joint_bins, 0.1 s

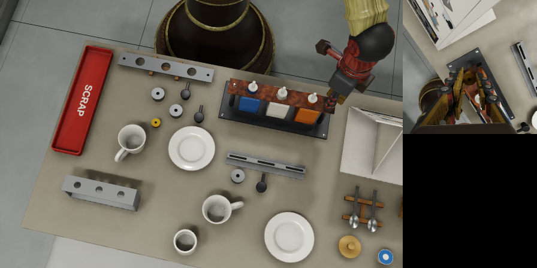R joints -59 33 24 74 0 48 -27, 384 578 153, 0 0 -100, 100 -8 0, 22. Torso joints 255. Camera 964 582 1221, -29 -19 -94, -57 82 0

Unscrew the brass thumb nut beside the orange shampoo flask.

128 127 129 129 128 126 84 33 128
